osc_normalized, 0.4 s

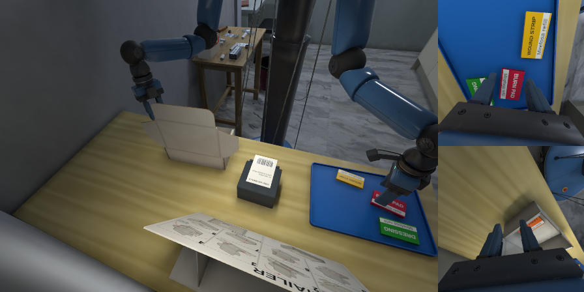R 539 -208 145, 9 22 -97, -97 23 -4, 36. L 335 556 56, 0 0 -100, -100 0 0, 59. Base. Camera 849 394 635, -48 -46 -75, -62 78 -7

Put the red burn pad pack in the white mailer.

[0.000, 0.000, 0.000, 0.000, 0.000, 0.000, 0.23, -0.025, 0.143, -0.046, 0.001, 0.002, 0.068, -0.26, 0.000, 0.000, 0.000]
